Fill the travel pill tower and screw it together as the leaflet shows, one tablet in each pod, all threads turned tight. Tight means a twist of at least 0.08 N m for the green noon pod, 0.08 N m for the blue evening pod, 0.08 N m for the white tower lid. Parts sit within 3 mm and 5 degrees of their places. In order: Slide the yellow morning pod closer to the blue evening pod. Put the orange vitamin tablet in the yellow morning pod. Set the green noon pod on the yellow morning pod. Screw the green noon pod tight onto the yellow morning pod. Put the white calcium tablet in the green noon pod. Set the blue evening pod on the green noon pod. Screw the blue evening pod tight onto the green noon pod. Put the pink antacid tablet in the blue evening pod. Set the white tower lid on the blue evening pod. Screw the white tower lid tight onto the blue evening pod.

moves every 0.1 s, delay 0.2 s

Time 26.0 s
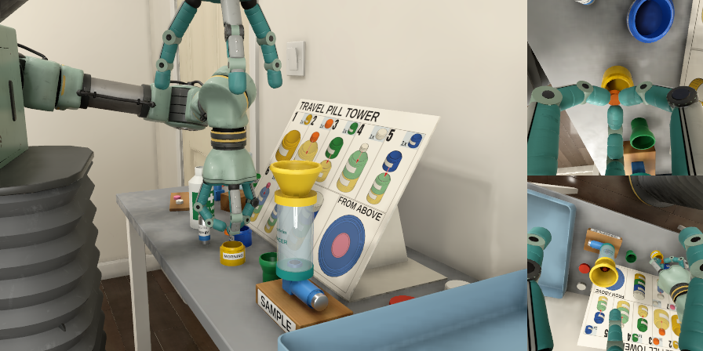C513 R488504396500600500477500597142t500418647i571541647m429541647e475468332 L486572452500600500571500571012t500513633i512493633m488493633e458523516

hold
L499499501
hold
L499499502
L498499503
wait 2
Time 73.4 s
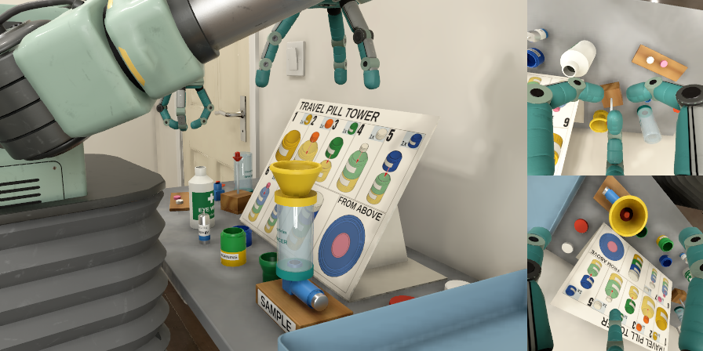C513 R520503414500600500441500581142t500418647i571541647m429541647e533469350 L455535521500600500411500545028t500522633i519489633m481489633e385477533

L487556528
L490564522501499500500e495529506
L491567519
L492564516
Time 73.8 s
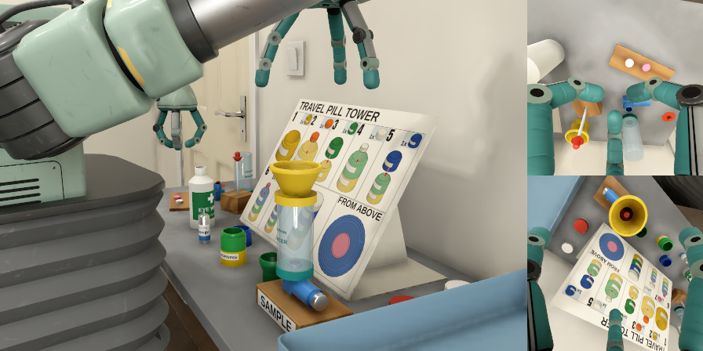C513 R520503414500600500441500581142t500418647i571541647m429541647e533469350 L450555533500600500411500545028t500522633i519489633m481489633e380486535

L492556514
L494542510
L496529507
L498515503
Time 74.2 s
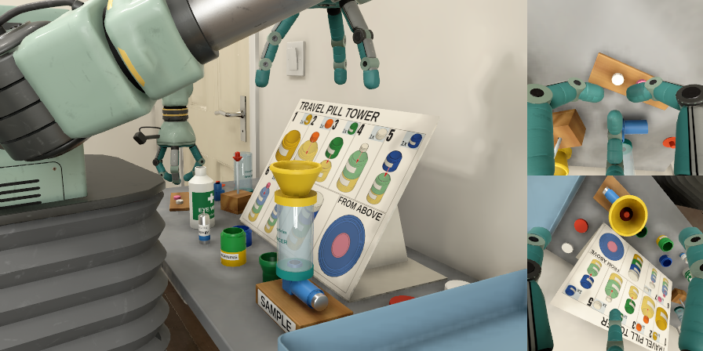C513 R520503414500600500441500581142t500418647i571541647m429541647e533469350 L448572538500600500410500545028t500522633i519489633m481489633e379495536

hold
hold
hold
hold
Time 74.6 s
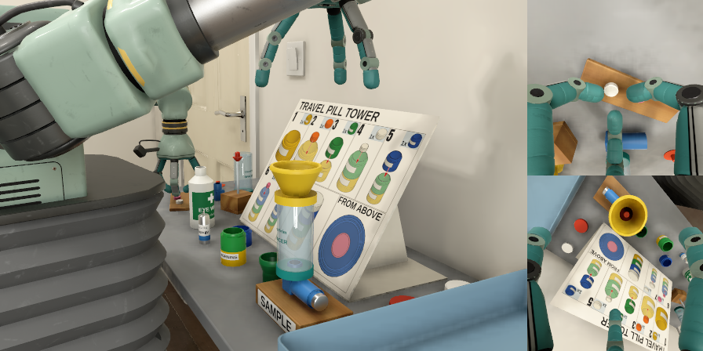C513 R520503414500600500441500581142t500418647i571541647m429541647e533469350 L447577539500600501410500544028t500522633i519489633m481489633e379497537

L499499499
hold
L500499498
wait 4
L501499497
L502500496
L502502496
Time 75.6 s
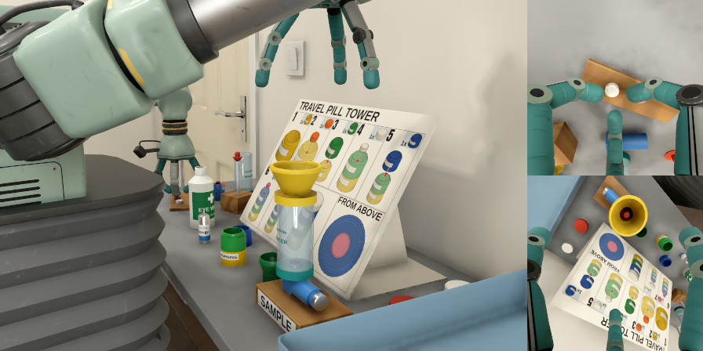C513 R520503414500600500441500581142t500418647i571541647m429541647e533469350 L447577539500600501410500544028t500522633i519489633m481489633e379497537

L501504498
L501507499
L500508499
L500508499
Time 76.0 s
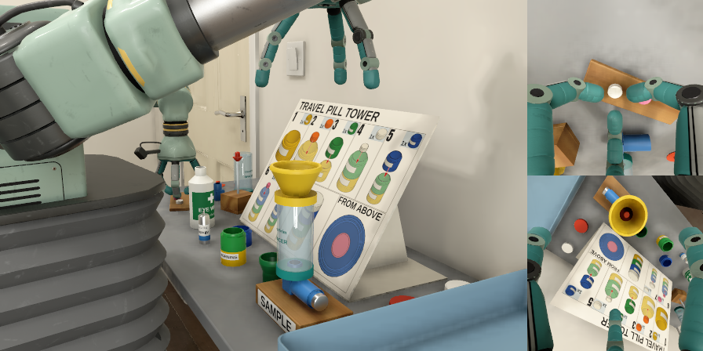C513 R520503414500600500441500581142t500418647i571541647m429541647e533469350 L448578538500600501410500544028t500522633i519489633m481489633e380498537

L499506499
hold
hold
hold
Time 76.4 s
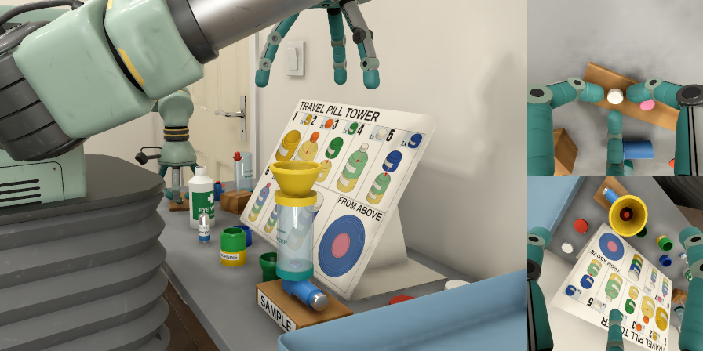C513 R520503414500600500441500581142t500418647i571541647m429541647e533469350 L448581538500600501410500544028t500522633i519489633m481489633e381499537

Lt500496500i496502500m503502500
Lt500495500m504503500
L500499499i495502500m504503500
Lt500496500i495502500m504503500
Lt500496500i496502500m504502500
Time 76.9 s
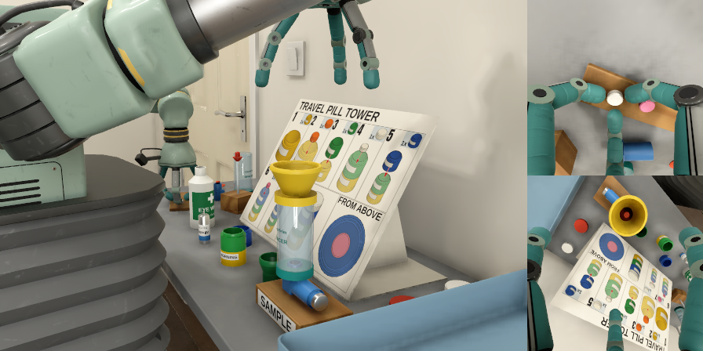C513 R520503414500600500441500581142t500418647i571541647m429541647e533469350 L448581538500600501410500544021t500518633i516491633m484491633e381500537

Lt500496500i496503500m505502500
Lt500496500i496503500m505502500
Lt500498500i498501500m502501500
Lt500498498i497502497m503502497
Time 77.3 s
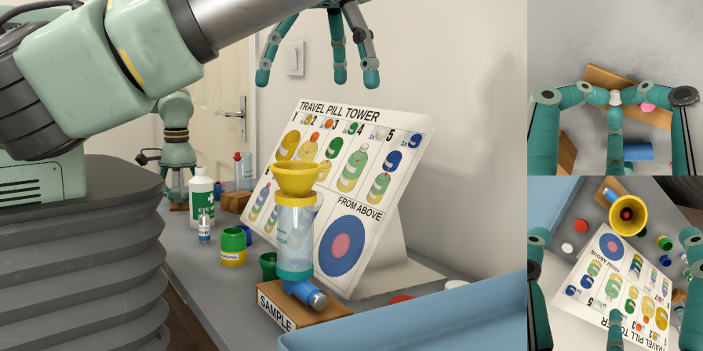C513 R520503414500600500441500581142t500418647i571541647m429541647e533469350 L448581538500600501410500544012t500514633i512493633m488493634e381500537

Lm503503496
hold
hold
Li497501498m503502498
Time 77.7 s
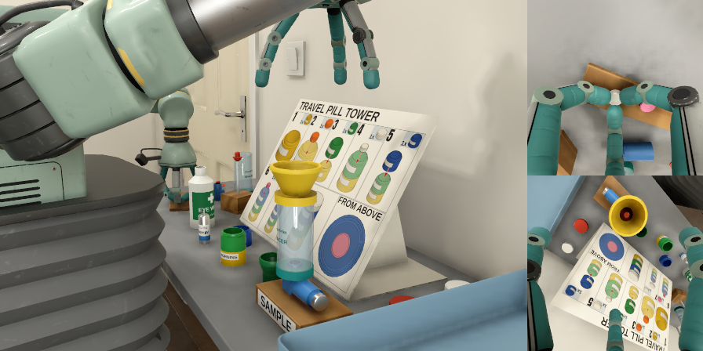C513 R520503414500600500441500581142t500418647i571541647m429541647e533469350 L448581538500600501410500544012t500514633i512493633m488493633e381500537

hold
hold
L499495498
L499491496500501500500
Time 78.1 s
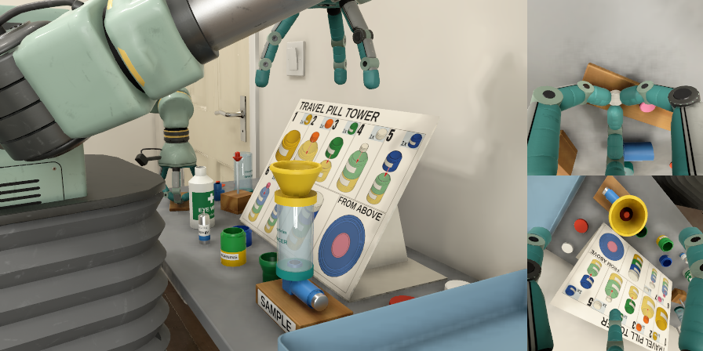C513 R520503414500600500441500581142t500418647i571541647m429541647e533469350 L448581538500600501410500544012t500514633i512493633m488493633e381500537

L499481490500502500500
L500472482500504500500
L500461470500507500500
L500453459500509500500e500477498
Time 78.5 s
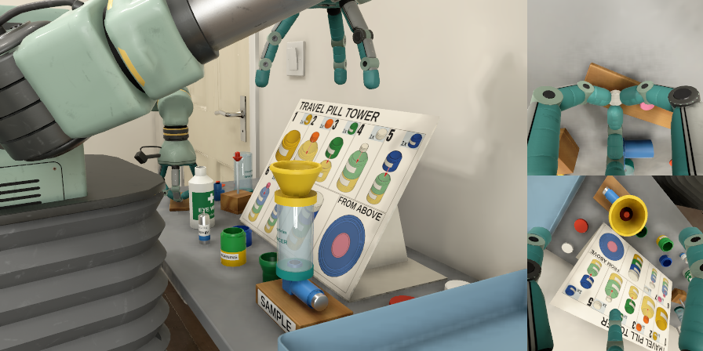C513 R520503414500600500441500581142t500418647i571541647m429541647e533469350 L448577536500600500411500546012t500514633i512493633m488493633e380498537

L499448450500511500500e503473497
L499446445500512500500e507470496
L499450441500513501500
L499455439500513501500
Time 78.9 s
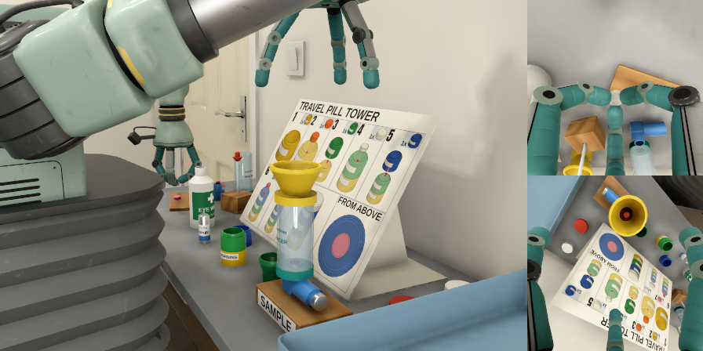C513 R520503414500600500441500581142t500418647i571541647m429541647e533469350 L448561521501600501417500556012t500514633i512493633m488493633e380489536

L500466435500514501500
L502476432499515500500
L509487431499516500500
L518494432499517500500e562486489
